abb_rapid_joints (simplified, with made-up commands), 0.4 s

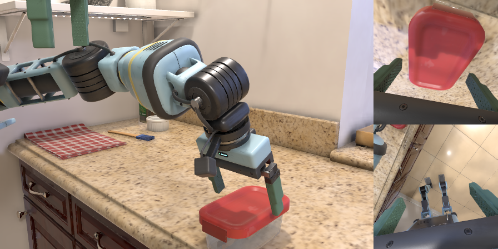R joints 161 24 -91 84 -50 109 -113, 424 -106 349, 0 0 -100, 0 -100 0, 110. L joints 132 -12 -113 37 -84 88 94, 669 18 87, 27 29 -92, -74 68 0, 110. Torso joints 397. Camera 591 -547 347, -4 97 -23, 100 4 0
T_ROB_R: MoveAbsJ [161.4,23.8,-90.8,84.4,-50.1,109.2,-112.7], v10, fine, tool0;
T_ROB_R: g_MoveTo 110.0;
T_ROB_L: MoveAbsJ [131.5,-11.7,-113.0,37.5,-84.5,87.5,94.1], v10, fine, tool0;
T_ROB_L: g_MoveTo 110.0;
Set_torso [397.4];

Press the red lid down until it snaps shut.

T_ROB_L: MoveAbsJ [131.6,-11.3,-113.1,37.1,-84.7,87.3,93.3], v20, fine, tool0;
T_ROB_L: g_MoveTo 65.6;
